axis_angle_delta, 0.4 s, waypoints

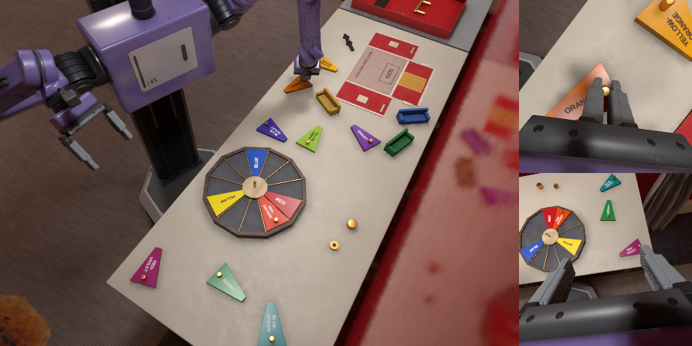R 386 -272 372, 61 19 -77, 36 -93 5, 94. L 209 509 31, -31 26 -91, 64 77 0, 12. Base. Camera 979 -298 1029, -43 33 -84, 60 80 0

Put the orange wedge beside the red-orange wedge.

left position: 1.7 -2.3 6.3; rotation: -0.10 0.00 0.99 0.5; gripper: 0.0
base: 0.0 0.0 0.0
